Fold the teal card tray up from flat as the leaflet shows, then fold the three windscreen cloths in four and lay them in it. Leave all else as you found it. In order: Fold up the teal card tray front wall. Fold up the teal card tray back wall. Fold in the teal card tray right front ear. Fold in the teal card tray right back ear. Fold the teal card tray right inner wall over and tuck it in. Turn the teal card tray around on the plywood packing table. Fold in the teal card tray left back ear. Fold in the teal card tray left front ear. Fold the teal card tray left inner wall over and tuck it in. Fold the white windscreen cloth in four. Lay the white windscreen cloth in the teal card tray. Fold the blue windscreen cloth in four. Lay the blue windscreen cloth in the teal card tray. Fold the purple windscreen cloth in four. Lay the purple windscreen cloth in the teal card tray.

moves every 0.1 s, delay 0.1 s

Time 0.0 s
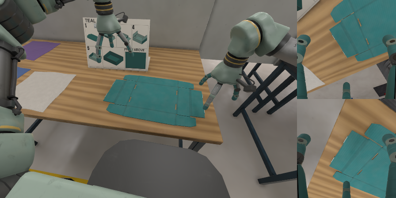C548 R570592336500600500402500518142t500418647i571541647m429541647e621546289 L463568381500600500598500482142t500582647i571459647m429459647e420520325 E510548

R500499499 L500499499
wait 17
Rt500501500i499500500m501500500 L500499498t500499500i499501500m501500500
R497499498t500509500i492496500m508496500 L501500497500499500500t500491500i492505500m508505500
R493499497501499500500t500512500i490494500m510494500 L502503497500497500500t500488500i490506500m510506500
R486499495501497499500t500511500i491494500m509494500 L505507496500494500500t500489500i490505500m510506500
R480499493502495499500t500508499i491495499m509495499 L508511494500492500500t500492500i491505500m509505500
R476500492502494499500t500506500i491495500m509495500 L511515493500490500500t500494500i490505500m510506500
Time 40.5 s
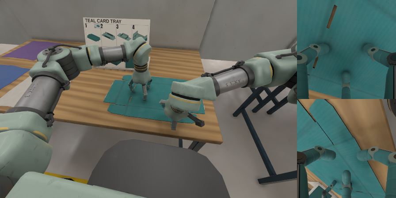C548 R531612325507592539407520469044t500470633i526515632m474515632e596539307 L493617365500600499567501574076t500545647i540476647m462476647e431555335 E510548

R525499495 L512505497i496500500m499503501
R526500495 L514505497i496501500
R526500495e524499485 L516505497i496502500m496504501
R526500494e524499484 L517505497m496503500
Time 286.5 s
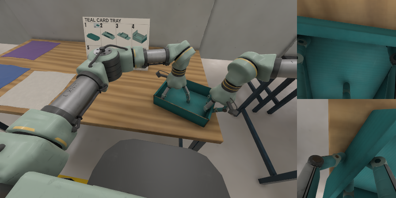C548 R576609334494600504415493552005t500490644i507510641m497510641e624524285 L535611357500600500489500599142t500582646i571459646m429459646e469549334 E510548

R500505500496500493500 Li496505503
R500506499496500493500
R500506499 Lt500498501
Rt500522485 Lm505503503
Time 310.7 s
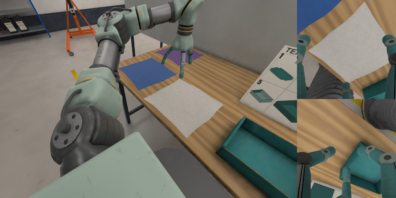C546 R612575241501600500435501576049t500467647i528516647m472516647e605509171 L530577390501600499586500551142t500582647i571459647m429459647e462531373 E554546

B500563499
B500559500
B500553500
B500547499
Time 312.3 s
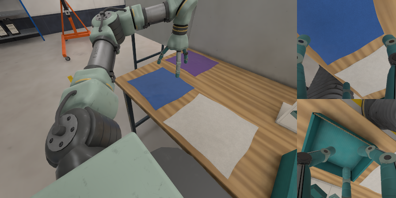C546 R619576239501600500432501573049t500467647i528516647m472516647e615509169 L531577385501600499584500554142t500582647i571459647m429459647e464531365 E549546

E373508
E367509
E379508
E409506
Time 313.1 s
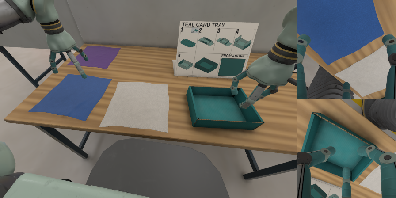C549 R583575317501600500400501507049t500467647i528516647m472516647e627508262 L418576363501600500524500597142t500582647i571459647m429459647e383530303 E509549

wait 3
R496499499 L503499500500502500500t500493500i494503500m506503500
R490499499500499500500 L508499501500505500500t500488500i489506500m510506500
R479499499500497500500 L515499504500510500500i490506500m510506500
R469500499500496500500 L522499507500515500500t500491499i491505499m509505499
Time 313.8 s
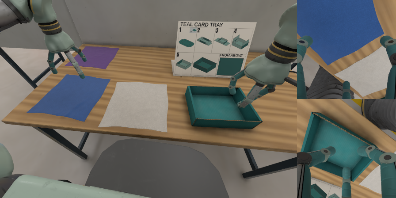C549 R580575317500600500400500506049t500467647i528516647m472516647e625508265 L418576363501600500526500597130t500573647i563464647m437463647e383530303 E509549

R461500498500495500500 L528500509500519500500t500494500i490506500m509505500
R457501498500495500500 L531501510500522500500t500495500i490506500m510506500
R456501498500495500500 L533502510500523500500t500495500i489506500m510506500
R455502497500495501500 L533503509501523500500t500493500i490506500m510506500
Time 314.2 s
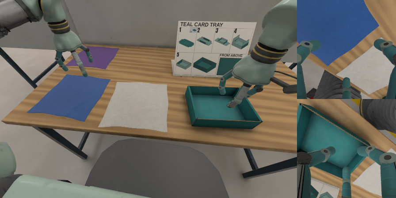C549 R569575317501600500400501501049t500467647i528516647m472516647e620506272 L426577366501600500544500590107t500565647i552470647m448470647e388529308 E509549

R455502497500494501500 L533504509501523500500t500492500i490506500m510506500
R456502497500494501500 L533504509501523500500t500492500i490506500m510506500
R456503497500494500500e471494527 L532505509500523500500t500492500i490506500m510506500
R456503497500495500500e469494526 L532506509500523500500t500491500i490506500m510506500
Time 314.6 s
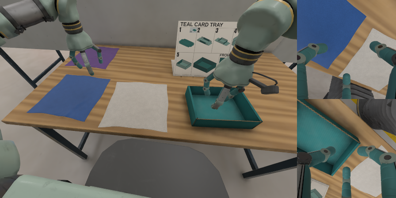C549 R556576317501600500400501495049t500467647i528516647m472516647e612504279 L435578369500600500564500577083t500556647i540477647m459477647e395528313 E509549

R456504497500495501500e468495526 L532506509500523500500t500491500i490506500m510506500
R457504497500495501500 L532507509500523500500t500489500i495502500m505502500
R458505496500495501500 L531507509501523500500t500488500i496502500m505503500
R458505496500494501500 L531507509501523500500t500488500
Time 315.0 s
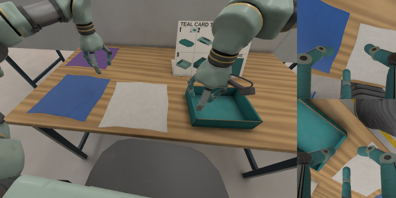C549 R542578316501600500401501490049t500467647i528516647m472516647e602502287 L445580372500600500580500560061t500544647i530482647m469482647e402528317 E509549

R458506496500494500500 L531507509501523500500t500497499i493504498m507504498
R458505496500494500500 L531507509500523500500t500489497i483510494m517510494
R458506496500494500500 L531508508500523500500t500496499i496502499m504502499
R458507496500494501500 L531509508500523500500t500489497i492505497m508505497
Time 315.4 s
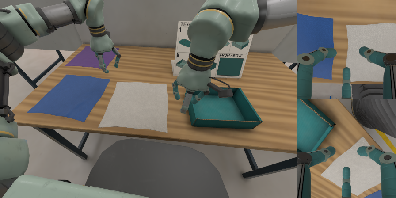C549 R530580315501600500401501484049t500467647i528516647m472516647e592502293 L454583375500600500592500539037t500532645i520488644m480488644e409529322 E509549

R457509495500493501500 L531509508500523500500t500502501i510495503m490494503
R457510494500493501500 L531509508500523500500
R456512494500493501500 L532509508501523500500t500505502i509495503
R456514494500493500500 L532510508501523500500
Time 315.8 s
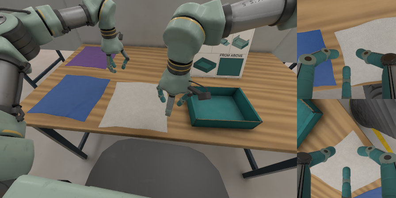C549 R517583314500600500403500477049t500467647i528516647m472516647e581504299 L463586378500600500599500516046t500532646i526485646m474485646e417530325 E509549

R457516493501493500500 L532511508501523500500
R457518493501492500500 L532512508500523500500
R459520493501492501500 L532513508500522500500
R461521493500492501500 L531515507500523500500
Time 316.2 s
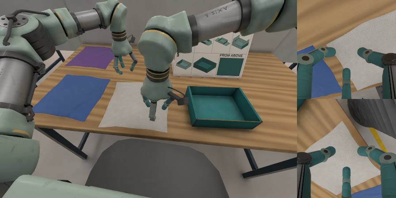C549 R504588313501600500405501470049t500467647i528516647m472516647e568507304 L472590380500600500600500492050t500533646i528484647m471483646e426532328 E509549

R463523494500493501500 L530517507500523500500
R466524495500493500500 L529519507500523500500
R469526496500494500500 L527520506500523500500
R472527497500494500500 L525523505501522500500
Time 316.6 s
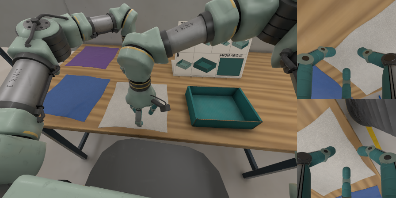C549 R492595311500600500407500462049t500467647i528516647m472516647e556512308 L481595383500600499595500468050t500533646i528484647m471483646e435535331 E509549

R476530498 L522526503501521499500
R480531498 L520530502501519499500
R485528498 L515528501500515500500
R490522498 L511523500500511500500
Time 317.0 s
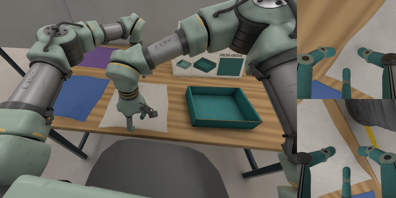C549 R485604311501600500409500459049t500467647i528516647m472516647e548518311 L488604385500600500586500449050t500533646i528484647m471483646e441540332 E509549

R494513498 L506514499
R498506499
hold
hold
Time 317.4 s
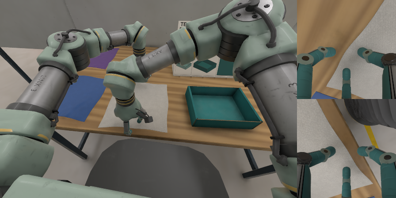C549 R483609311500600500409500459049t500467647i528516647m472516647e546521311 L490609385500600500582500443050t500533646i528484647m471483646e443542332 E509549

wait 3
R502499498
R503499498
hold
hold
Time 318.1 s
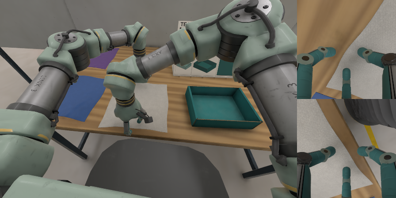C549 R483609311500600500409500458049t500467647i528516647m472516647e547521311 L490609385500600500582500442050t500533646i528484647m471483646e443543332 E509549

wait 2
R501500499 L501500499
R501501499 L501501499
R501504499 L501504498
R501506500 L501506498
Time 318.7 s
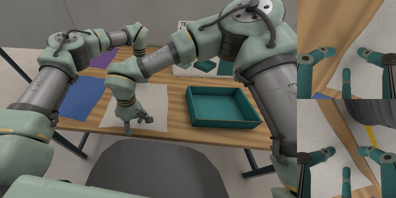C549 R483609311500600500409500458049t500467647i528516647m472516647e547521312 L490609385500600500582500443050t500533646i528484647m471483646e443543332 E509549

R501508500 L501509498
R501509500 L501510498
R501510500 L501510498
R501510500 L502509497
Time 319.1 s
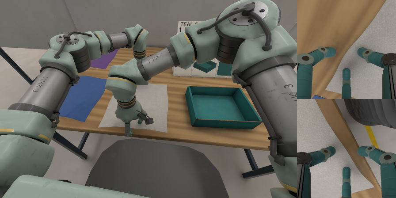C549 R483612311500600500409500458049t500467647i528516647m472516647e547523312 L490612385500600500582500442050t500533646i528484647m471483646e443545333 E509549

R501508500 L502507498
R501505499 L501505498
R501503499 L501503498500501500500
hold
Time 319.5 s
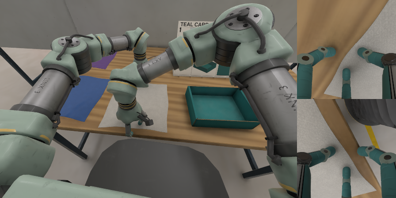C549 R483614311500600500409500459049t500467647i528516647m472516646e546525313 L490614385500600500582500443050t500533646i528484647m471483646e443546333 E509549

Rm499501501 Lm500501501
hold
Rm498501501
hold
Rt500504500i497498500m502498501 Lt500497501i496502500m503502501
Rt500512500i490494500m509494500 Lt500489500i490506500m510506500
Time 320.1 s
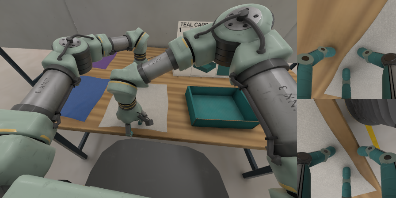C549 R483614312500600500409500459049t500467646i528516647m472516646e546525313 L490614385500600500581500442050t500533646i528484647m471483646e443546333 E509549

R502502500i490494500 L500502497t500488500i489506500
R502502501t500503499i496498499m504498499 Lt500497499i498501499m502502499
Rt500509497i488493495m512494496 L499502497t500492497i491505496m509505497
R501501501t500515494i482490490m519490491 L499501497t500486495i484509492m516510493
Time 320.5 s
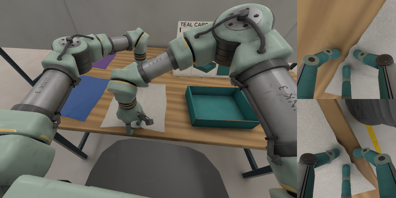C549 R483614312500600500409500459031t500476646i520512646m479512646e546525313 L490614385500600499581500442032t500524646i520488646m478488646e443546333 E509549

Rt500516494i481489490m520489490 L499500496t500483493i480512489m521512490
R501499500i488493493m514492493 Li486508492
Rt500506498i494496498m507496497 L500498496t500493497i492505496m510505495
R501497500t500504500i497498500m503498500 Lt500495499i495503499m506503498
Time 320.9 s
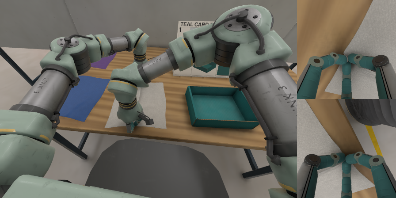C549 R484615312500600500409500458000t500489642i506504639m494503639e547525313 L490615383500600500581500442003t500512642i506496640m492496640e442546333 E509549

R501498500t500502500i499499501m501499501 Lt500496499i496503499m504502499
Rt500501501i501500502m499500502 Lt500497500i498502500m502501500
Rt500500501i502501503m497501503 Lt500499500i500500501m500500501
Rt500499502i503502503m497502503 Lt500501501i503499502m498498502
Rm497502502 Lt500501501i504499502m497498502
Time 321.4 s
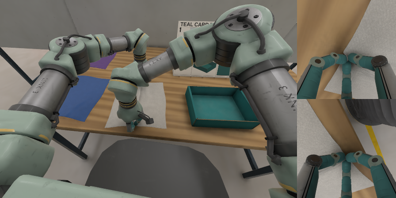C549 R484614313500600500409500458004t500488644i508504643m492505643e547525313 L490614383500600500581500442004t500512644i506495642m491495642e441546333 E509549

Rt500499501i502502502m498502502 Lt500502502i504498503m496498503
Rm498501501 Li504498503
Rt500498501i502501501m498501501 Lt500502501m497498502
Rm498501501 Lt500502501
hold
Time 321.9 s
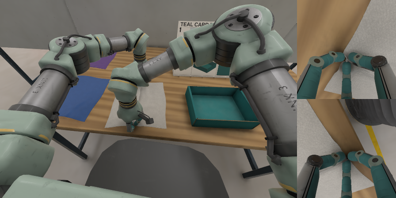C549 R484614313500600500409500458009t500488645i511506645m489506645e547525313 L490614383500600500581500442011t500514645i511493645m488493645e441546333 E509549

Rt500499501i499500500m500500501 Lt500500501m499500501
Rt500504499i494497497m506497498 Lt500496499i494504497m505503498
Rt500509496i487493493m512493493 Lt500491495i487508492m512507493
Rt500513493i483490489m517490489 Lt500487493i483510489m517510490
Rt500512494 Lt500488494
Rt500511494
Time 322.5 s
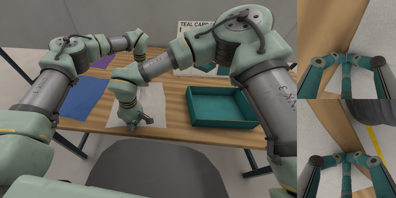C549 R484614313500600500409500459000t500491644i505503643m494504643e547525313 L490614383500600500581500442003t500510644i507496643m492495643e441546333 E509549

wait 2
R500497499 L500497498i486508491
R500495499 L500494498
R501490500 L500490498
R501486500 L501486498
R501482500 L501482497
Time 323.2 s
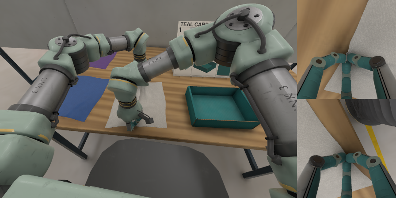C549 R483613313500600500409500458000t500491644i505503643m494504643e547524312 L490613383500600500581500442003t500510644i507496644m492495644e441544332 E509549

R501481500 L501481497
R501481500 L500480497
R501481500 L500481497
R501484500 L500484497
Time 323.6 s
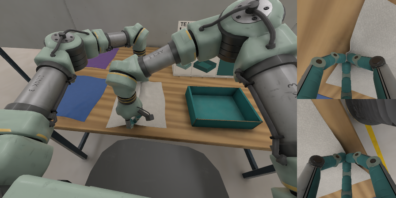C549 R484608313500600500409500458000t500491644i505503643m494504643e548520311 L490608383500600500581500442003t500510644i507496644m492495644e441541332 E509549

R501488500 L501488497
L501492498
hold
hold
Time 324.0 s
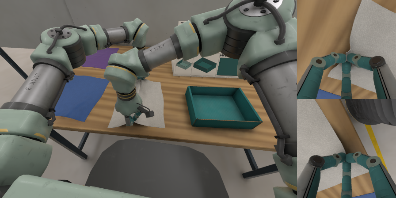C549 R484605314500600500409500458000t500491644i505503643m494504643e548519311 L490605382500600500581500442003t500510644i507496644m492495644e441539332 E509549

hold
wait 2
R501496498 L501496498
R501492498 L501492498
R501486498 L501486498
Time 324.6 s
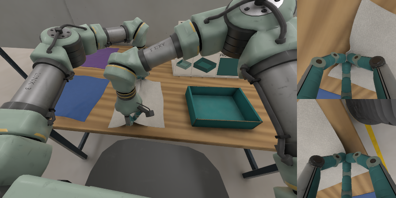C549 R484604313500600500409500458000t500491644i505503643m494504643e548518311 L490604382500600500581500442003t500510644i507496644m492495644e441539332 E509549

R502480499 L502480498
R503476499 L502476498
R504474499 L503473498
R505474498 L504473498
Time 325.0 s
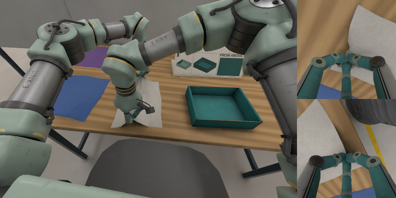C549 R484598313500600500409500458000t500491644i505503643m494504643e550514309 L490598382500600500581500442003t500510644i507496644m492495644e441535331 E509549

R506475498 L506474498
R507476498 L506476498
R507477498 L507477498
R508478498 L508478498
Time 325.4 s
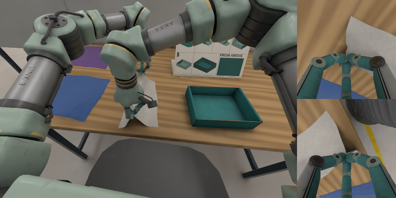C549 R486591313500600500409500459000t500491644i505503643m494504643e552510307 L492591382500600500581500442003t500510644i507496644m492495644e443531331 E509549

R510479498 L510479498
R513480498 L512480497
R515481497 L515481496
R517481497 L518481497
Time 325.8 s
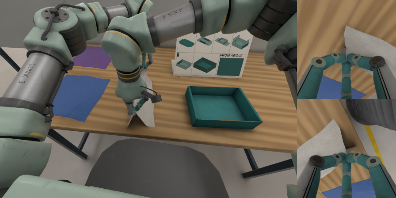C549 R489585313500600500409500458000t500491644i505503643m494504643e556506305 L495585382500600500581500442003t500510644i507496644m492495644e447528330 E509549

R519482497 L520482496
R521483496 L522483496
R523484497 L523483496
R525485496 L524484496
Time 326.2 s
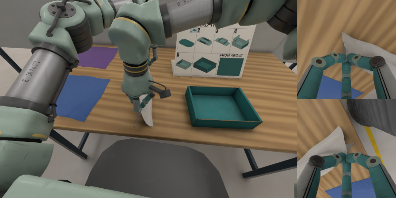C549 R495580312500600500409500458000t500491644i505503643m494504643e562503303 L501580381500600500581500442003t500510644i507496644m492495644e453525329 E509549

R525487496e524491491 L523486496
R521489497 L520489496
R515492497 L515492496
R509495498 L509495497
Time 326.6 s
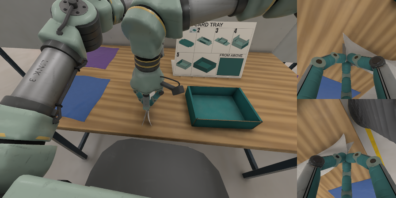C549 R501577312500600500409500458000t500491644i505503643m494504643e568500300 L507577381500600500581500442003t500510644i507496644m492495644e461524328 E509549

hold
hold
hold
L500499498
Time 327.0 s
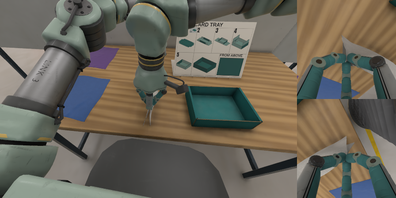C549 R502576312500600500409500458000t500491644i505503643m494504643e569500300 L508576381500600500581500442003t500510644i507496644m492495644e462524328 E509549

hold
hold
hold
hold
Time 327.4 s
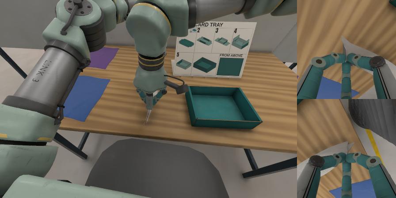C549 R502576312500600500409500458000t500491644i505503643m494504643e569500300 L509576381500600500581500442003t500510644i507496644m492495644e462524328 E509549

R499499499 L499499497
hold
hold
hold
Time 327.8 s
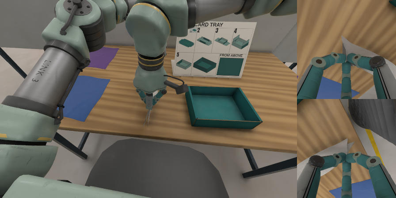C549 R502576312500600500409500458000t500491644i505503643m494504643e569500300 L508576380500600500581500442003t500510644i507496644m492495644e461524328 E509549

hold
hold
hold
hold
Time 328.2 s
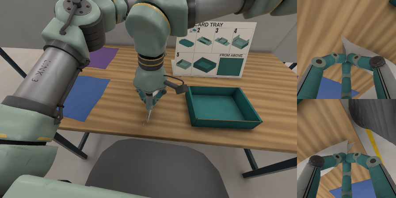C549 R502576312500600500409500458000t500491644i505503643m494504643e569500300 L508576380500600500581500442003t500510644i507496644m492495644e461524328 E509549

hold
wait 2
R498500499 L498500499
R496502499 L496502499500500499500
R491505500 L491506499500500498500
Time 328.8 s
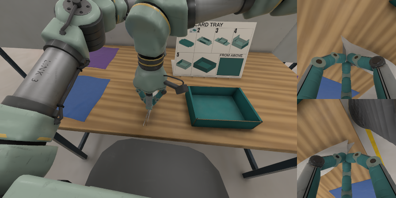C549 R502577312500600500409500458000t500491644i505503643m494504643e568500300 L508576380500600500581500442003t500510644i507496644m492495644e461524328 E509549

R487509500 L487509499500500497500
R484512501 L483512500500500497500
R482513500 L481513500500500496500
R482514501500500499500 L480514500500500496500
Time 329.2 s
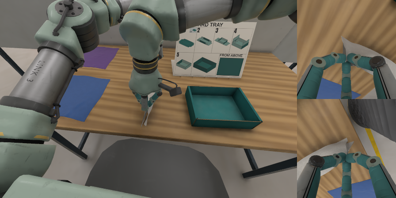C549 R497580312500600500409500458000t500491644i505503643m494504643e564502302 L504580381503600500581497442003t500510644i507496644m492495644e454525329 E509549

R481514500 L480514500500500495500e472516506
R481514501 L481514499499500495500e472519504
R481514501 L481514500499500494500e473519504
R482515501 L481514500499500494500
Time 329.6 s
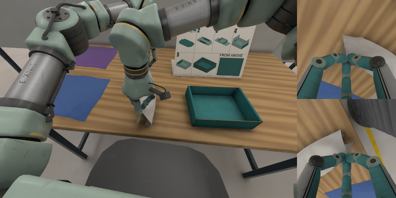C549 R492584313501600500409501458000t500491644i505503643m494504643e558505304 L498584381508600499581493442003t500510644i507496644m492495644e445530330 E509549

R482515501500500499500 L481514500500500494500
R482515500 L481515500500500494500
R482514500 L481515500500500494500
R482514500501500499500 L481515500499500494500
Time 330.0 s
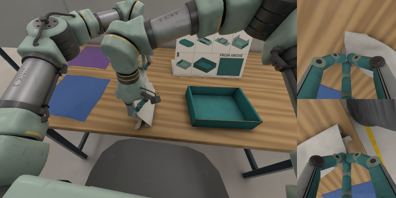C549 R486589313502600499409502458000t500491644i505503643m494504643e551508306 L493589382515599499580487442003t500510644i507496644m492495644e436534331 E509549

R483514500 L482514500499500494500
R483515501 L482515501499500494500t500488494
R483515501500500499500 L482514500500500493500
R483515501 L482515501500500493500
